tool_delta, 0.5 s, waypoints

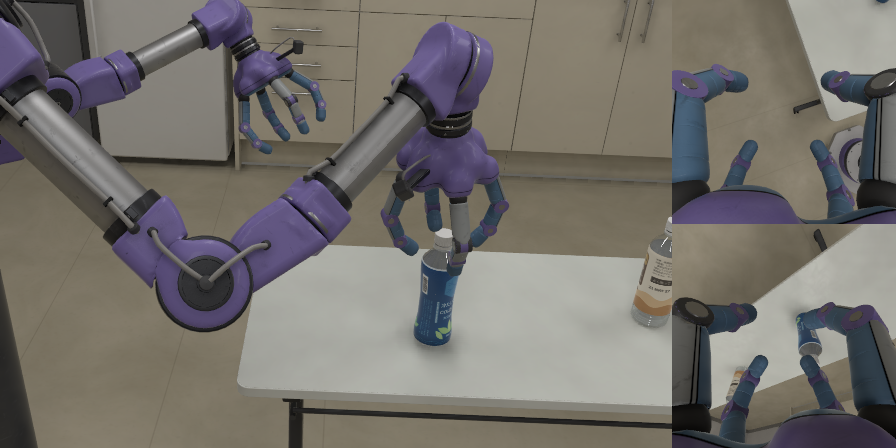R 175 581 957, 8 99 9, -15 -8 98, 83, tips 0 -57 179, 46 0 179, 0 46 179, -46 0 179. L -66 690 1564, 53 80 -28, 31 -49 -82, 119, tips 0 70 179, 69 0 179, 0 -69 179, -69 0 179. Camera 883, 2 51 86, 100 -4 0

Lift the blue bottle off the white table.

R483537514499499501470t500518497i481500495m500481495r519500495 L497535515476514505505t500501500i503500500m500497500r497500500
